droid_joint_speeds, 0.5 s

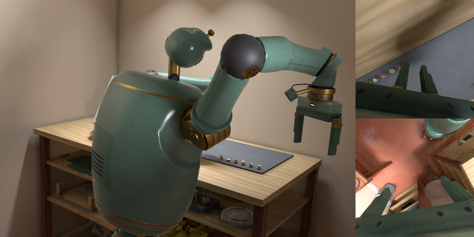R joints 38 136 -15 122 164 -98 42, 324 -422 278, 0 0 -100, 0 100 0, 110. L joints 113 63 -97 119 130 -109 74, 454 286 110, -1 0 -100, 28 96 0, 24. Torso joints 219. Base. Camera -490 -1164 565, 46 86 -22, 88 -47 5

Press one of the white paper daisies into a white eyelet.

[0.00, 0.00, 0.00, 0.00, 0.00, 0.00, 0.00, 0.00, -0.09, -0.77, 0.05, -0.54, -0.04, 0.06, -0.11, 0.78, 0.000, 0.000, 0.000, 0.000]
